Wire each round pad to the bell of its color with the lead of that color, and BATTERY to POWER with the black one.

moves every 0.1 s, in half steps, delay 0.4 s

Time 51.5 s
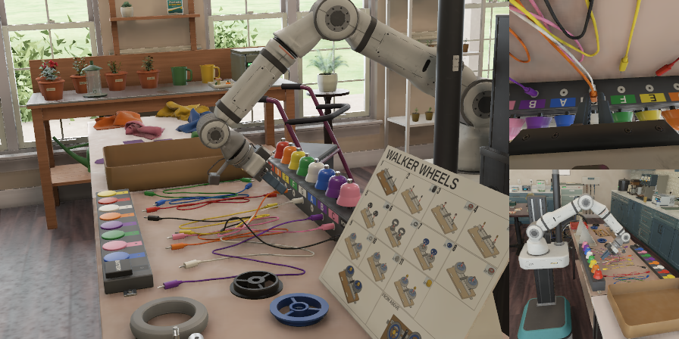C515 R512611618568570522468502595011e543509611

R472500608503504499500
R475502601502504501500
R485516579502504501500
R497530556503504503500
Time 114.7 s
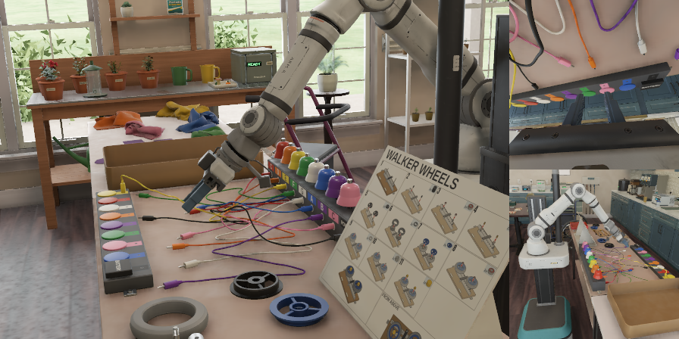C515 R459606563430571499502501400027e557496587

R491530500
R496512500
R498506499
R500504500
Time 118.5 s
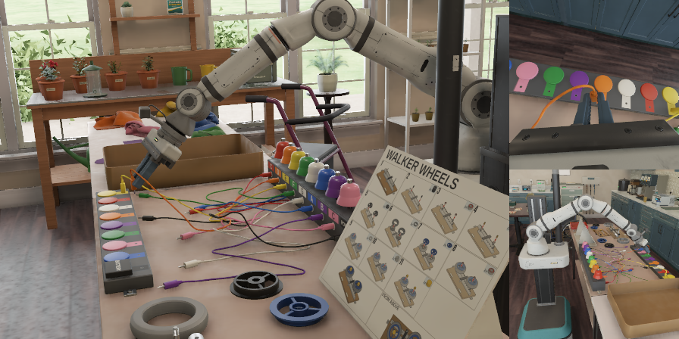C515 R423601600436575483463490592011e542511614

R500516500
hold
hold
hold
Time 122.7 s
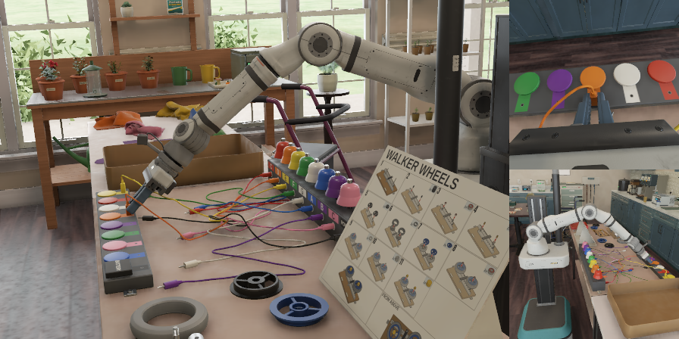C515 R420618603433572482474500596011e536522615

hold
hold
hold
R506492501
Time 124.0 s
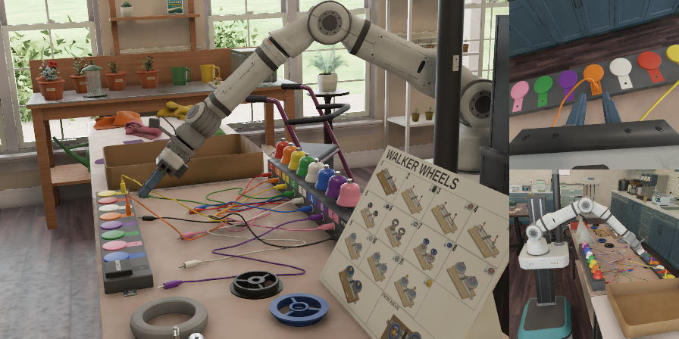C515 R431606604434572479492521597034e545506617

R535496470437560470500
R537498471438560468500
R537498471436560467500
R535498470437560465500
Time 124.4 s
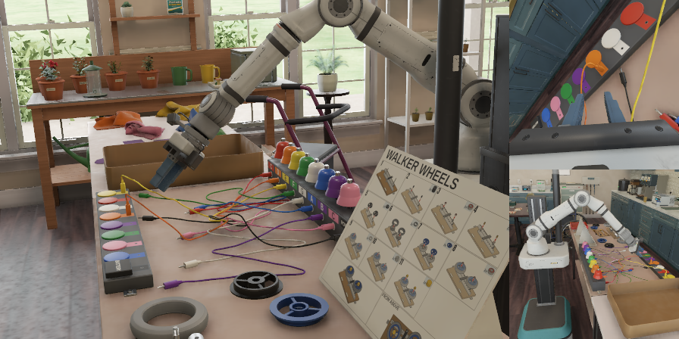C515 R440603600438574473538558571034e549500616

R535498470439560464500
R535496470440560463500
R537496471440560463500
R537498471442558463500
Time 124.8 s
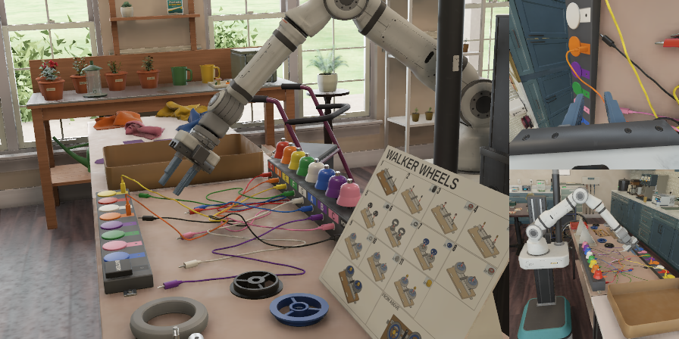C515 R448603593442574466574565515034e552496615

R532498473446554463500
R528496477454548466500
R520498485467536476500
R513498490478522486500
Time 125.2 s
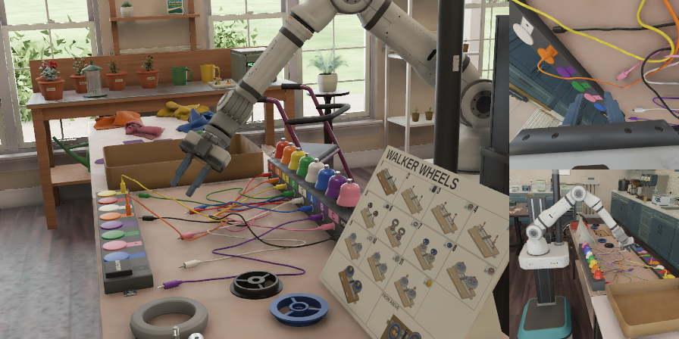C515 R456602587445573459582537455034e555493614

R505498493490510493500
R503500499
hold
hold
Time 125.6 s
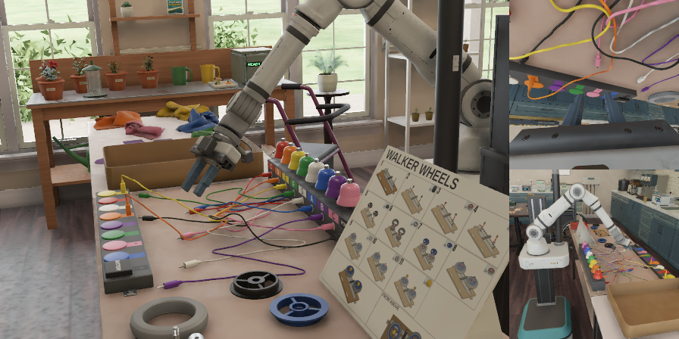C515 R461601583446571455567503425034e556491613

R497512497500500500490
R494530493
R488556488
R484576486
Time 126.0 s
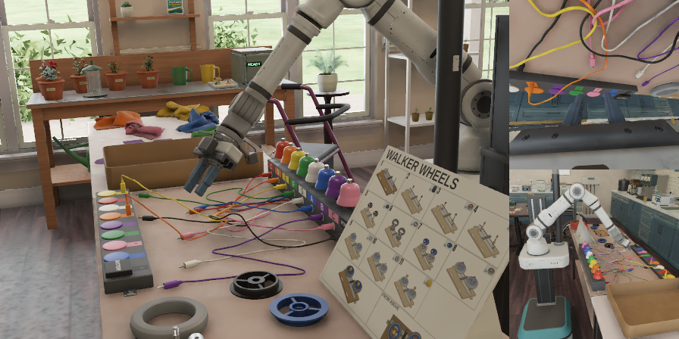C515 R461601582446571454565500424034e556491613

R482584486
R484580486
R489554491
R493530495500502500500
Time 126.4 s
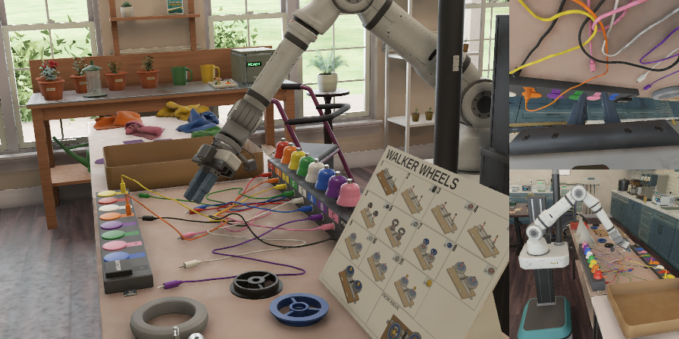C515 R460610580447571454564499424024e550498611

R498512499
R500508500
hold
R500502500
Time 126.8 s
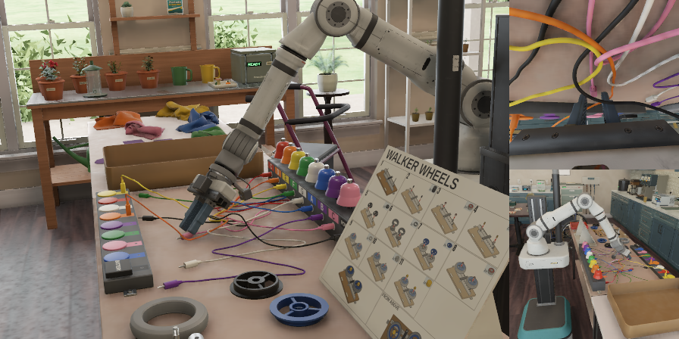C515 R457624578447571454564499424024e544507609

R500502500500500500476
hold
hold
hold
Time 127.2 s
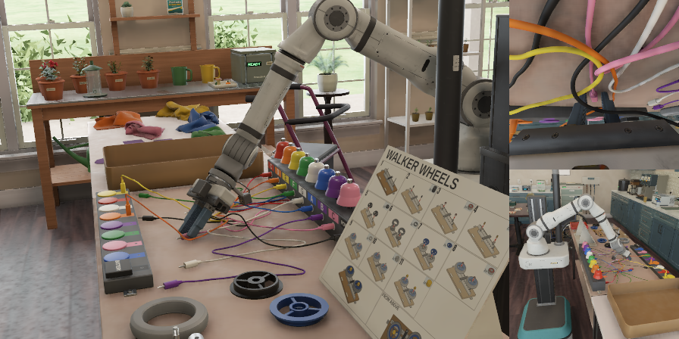C515 R457625578446571455564499423024e543508609

hold
hold
hold
hold
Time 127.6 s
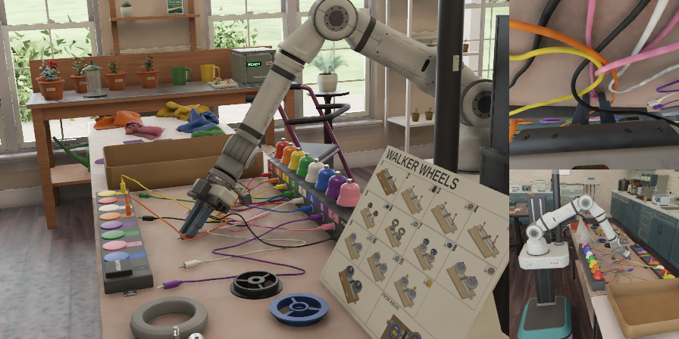C515 R457625578446571455564499423011e544508609

R503494503
R511488509
R528480521
R539472530
R534452526505494502500
R522432514510488507500
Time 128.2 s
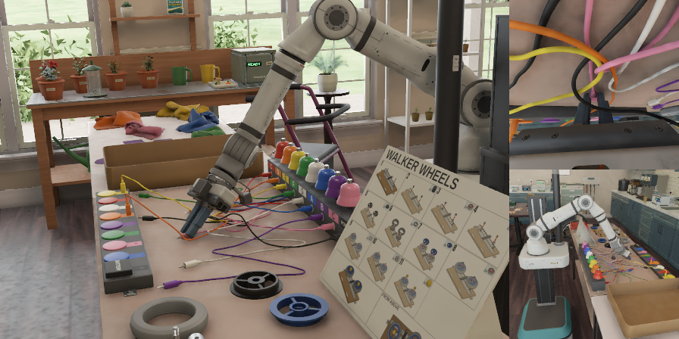C515 R458624579446571455564499423011e544507610

R512418503521474516500
R502416496535458524500
R489432486546444534500
R477456477551436538500
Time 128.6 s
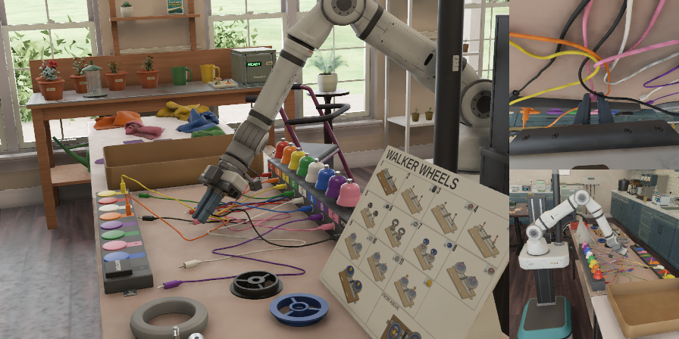C515 R464615584446571455567504426011e551497613

R469480471554432541500
R464494469554432541500
R463500466554432541500
R463500466554432541500
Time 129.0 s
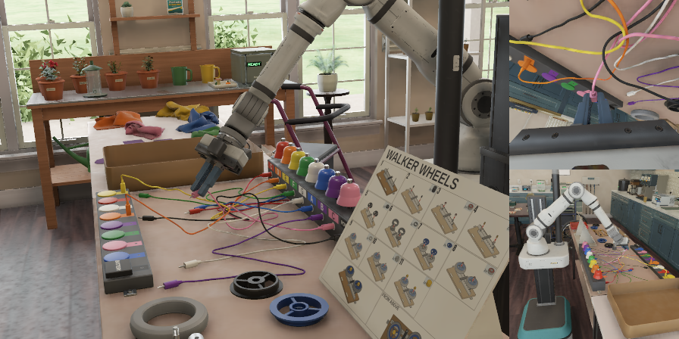C515 R462600581447573457584539463011e558490611

R462500468554432541500
R462500468555432540500
R463502466555432540500
R463500466557432540500
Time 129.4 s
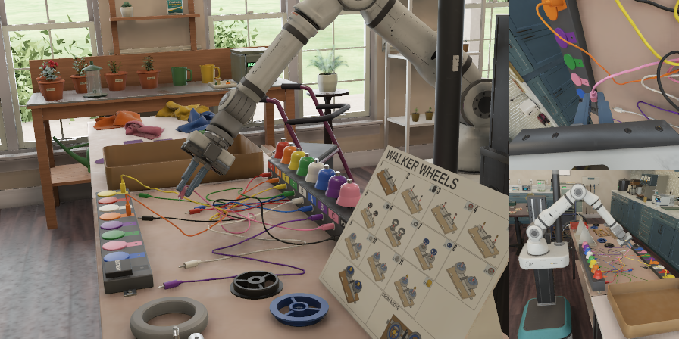C515 R455600574446573458570566526011e555493607

R462500468557434540500
R462500468555434540500
R462500468555434540500
R462500468553438539500
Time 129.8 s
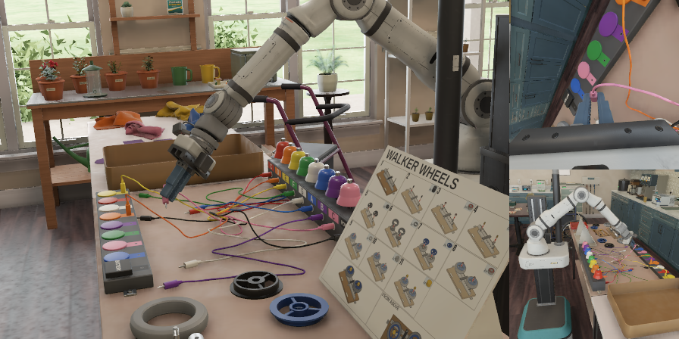C515 R447600567446574460523559577011e551499603

R465506469546448534500
R470514474537460525500
R478530481521476516500
R487544490508490508500
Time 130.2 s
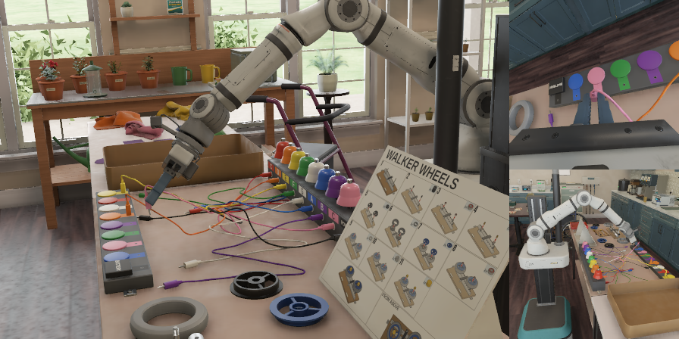C515 R437601559443573463463517591011e547505599

R493542495
R496530498
R500516500500500500500
hold
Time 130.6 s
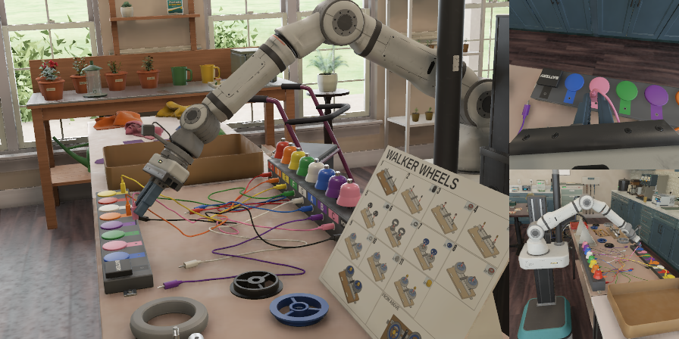C515 R434607556441572464448501585011e543512596

R502500501
hold
hold
R500508500
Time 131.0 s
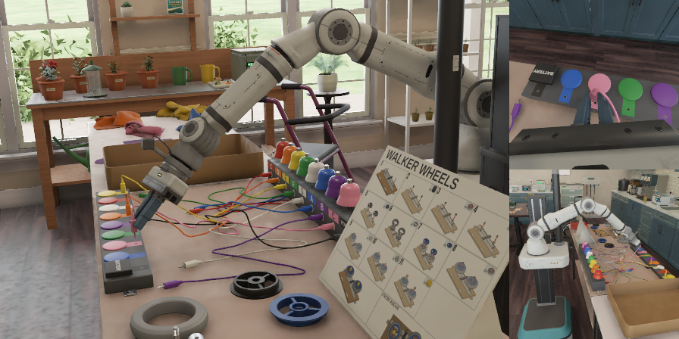C515 R433611555441572463448500585011e542515595

R500518500
R500522500
R500520500
R502522501
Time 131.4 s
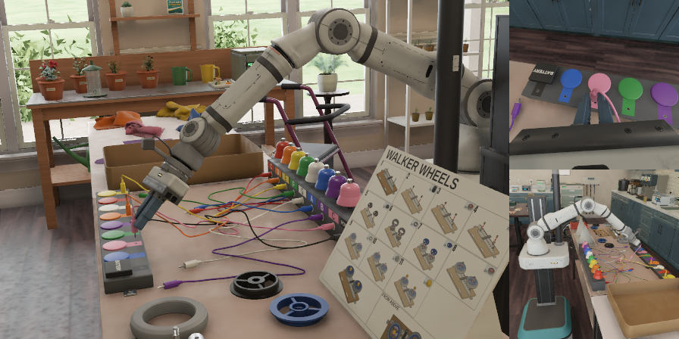C515 R433612556441572463448501585011e542515595

R502524501503500499500
R502530501
R502532501
R502532501502500496500
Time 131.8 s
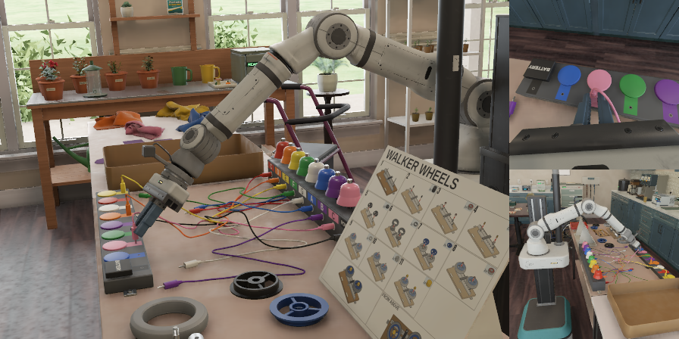C515 R433616556441572463448501585011e541517595

R502528501
hold
hold
R502516501502500496500
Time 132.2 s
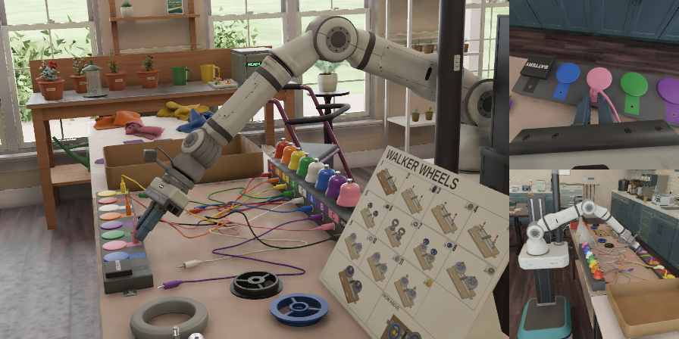C515 R433618556440572464448500585011e540519595

R500508500501500498500
R500504500
R500498500
hold
hold
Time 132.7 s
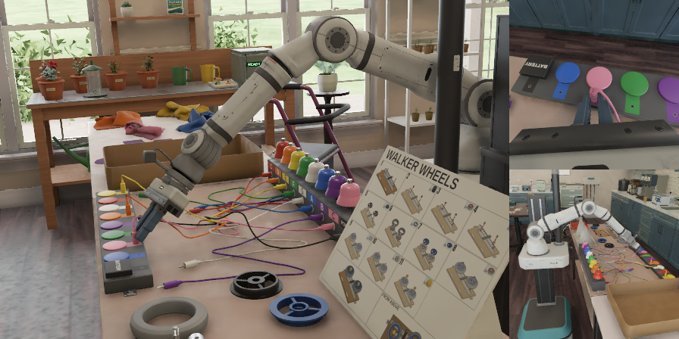C515 R433618556441572464448500585011e540519595

R500498500500500500510
hold
hold
R502498501
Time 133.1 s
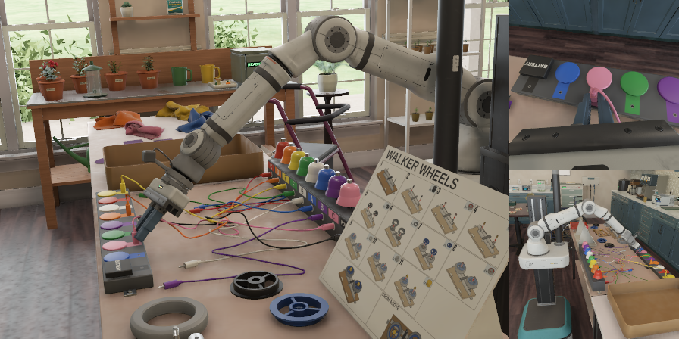C515 R433618556441572464448500585011e540519595

hold
hold
hold
R507490503
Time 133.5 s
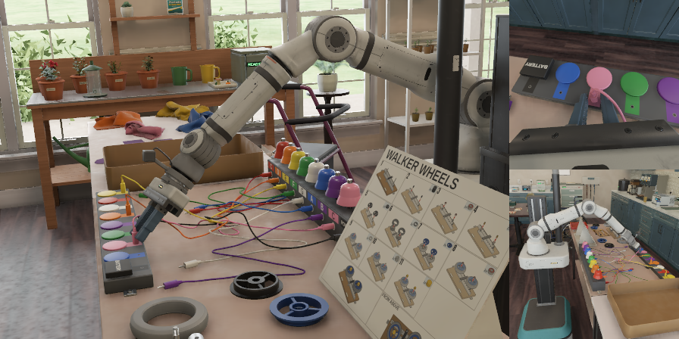C515 R433617555441572464448500585021e540518595

R517478510498502499500
R533456524489510495500
R545444537480522487513
R548444554467538476500
R548458565454554466500
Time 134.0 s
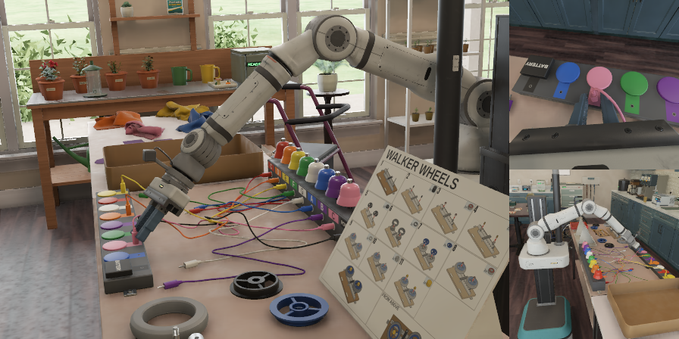C515 R434616556441572464448500585021e542516595

R541476575447564461500
R533490578443568460500
R528498580443572460500
R526500579443572460500
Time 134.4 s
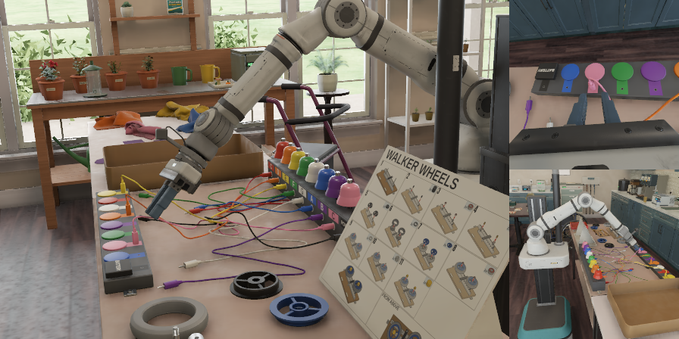C515 R443605565442572463469522592033e549501602

R526498579443572460500
R526498579443574460500
R526498579443574460500
R526498579443574461500
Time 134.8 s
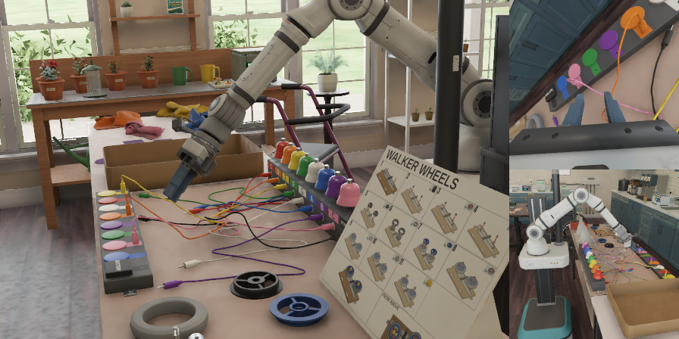C515 R450603582444574463527559576034e552496611

R526498579442574463500
R526498579442576463500
R524496579442576463500
R524496579441574465500
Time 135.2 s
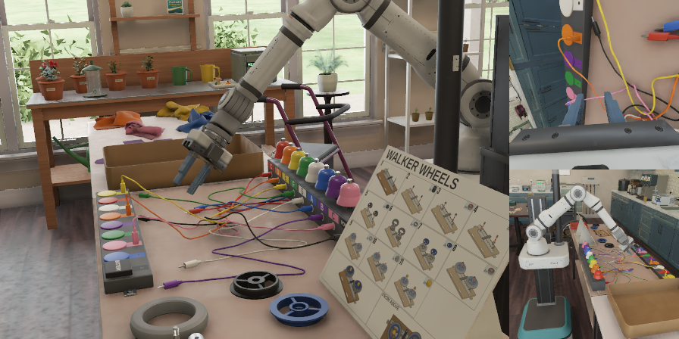C515 R456602599445575462574565521034e555492620

R521498575444570469500
R521498566451562472500
R514498548463546479500
R509498530477528488500
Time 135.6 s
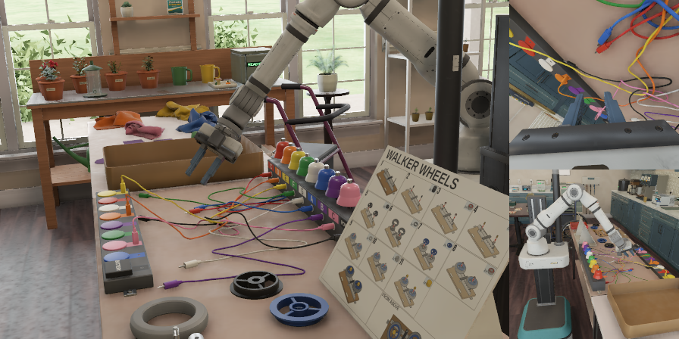C515 R461602616444573461580537452034e558490629

R504500515490514493500
hold
R500500500500500500500
hold
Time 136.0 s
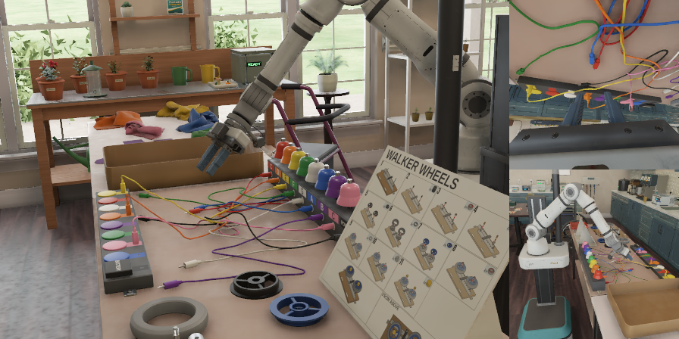C515 R465601628441571462557503418034e560490635

R500502500500500500485
R499506497500498500500
R495514496
R490528493500498500500
